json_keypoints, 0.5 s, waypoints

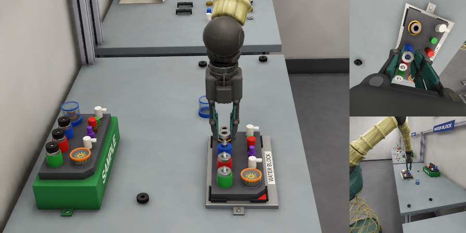R 772 -72 970, 0 1 -100, -89 45 0, 27. Camera 1275 919 1684, -31 -80 -52, -92 39 -5
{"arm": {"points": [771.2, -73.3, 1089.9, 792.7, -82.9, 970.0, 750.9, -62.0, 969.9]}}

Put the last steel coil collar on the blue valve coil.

{"arm": {"points": [772.5, -74.5, 1088.4, 791.5, -83.3, 968.2, 752.8, -64.0, 968.5]}}
